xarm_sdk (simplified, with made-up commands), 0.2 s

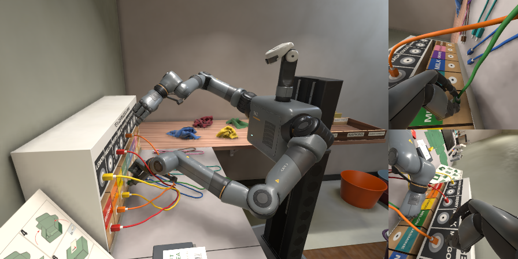R 656 -83 322, 62 -21 -75, 40 91 7, 12, tips 17 26 124, 25 67 125, 6 43 74, -13 40 67. L 704 -25 74, 69 -10 -72, -6 98 -19, 1, tips 15 -34 123, 24 -58 124, 6 -45 63, -14 -43 57. Base. Camera 655 765 567, -26 -91 -33, -96 27 1
right.set_servo_cartesian([655.7, -83.2, 321.7, 174.4, 40.7, 152.5])
right.set_gripper_position(111)
right.move_thumb(16.7, 26.3, 124.0)
right.move_index(25.3, 67.0, 125.2)
right.move_middle(5.6, 43.5, 74.5)
right.move_ring(-13.1, 40.3, 66.7)
left.set_servo_cartesian([704.4, -24.6, 73.5, -165.3, 41.8, -166.7])
left.set_gripper_position(13)
left.move_thumb(15.4, -33.6, 123.0)
left.move_index(24.5, -58.1, 124.3)
left.move_middle(5.6, -45.1, 63.5)
left.move_ring(-13.5, -42.5, 56.5)
base.move(0.0, 0.0, 0.0)

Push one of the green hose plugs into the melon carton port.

right.set_servo_cartesian([656.3, -83.4, 321.4, 174.3, 40.6, 152.5])
right.set_gripper_position(114)
right.move_thumb(16.8, 26.3, 124.0)
right.move_index(25.1, 67.0, 125.2)
right.move_middle(5.6, 43.5, 74.6)
right.move_ring(-13.1, 40.6, 66.7)
left.set_servo_cartesian([714.8, -24.5, 72.5, -165.3, 41.9, -170.0])
left.set_gripper_position(0)
left.move_thumb(19.3, -56.1, 114.2)
left.move_index(22.5, -36.9, 114.4)
left.move_middle(5.6, -44.6, 63.8)
left.move_ring(-13.3, -41.8, 57.1)
